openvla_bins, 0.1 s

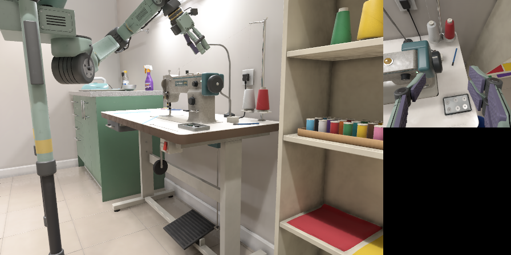R 32 -322 1053, 58 72 38, 40 16 -90, 72. Base. Camera 923, -1 -99 -15

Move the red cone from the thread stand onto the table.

146 131 129 127 127 128 153 128 128 128
